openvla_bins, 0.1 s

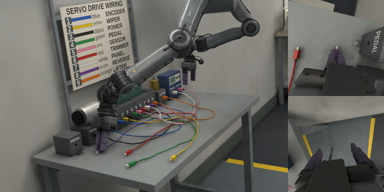R 276 -93 2341, 3 95 31, 54 -27 79, 94. L -169 201 1503, -13 99 -10, -83 -5 56, 11. Base. Camera 1411, -11 -96 -27

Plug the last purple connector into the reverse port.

128 128 128 128 128 128 255 129 125 127 128 128 128 0 128 128 128
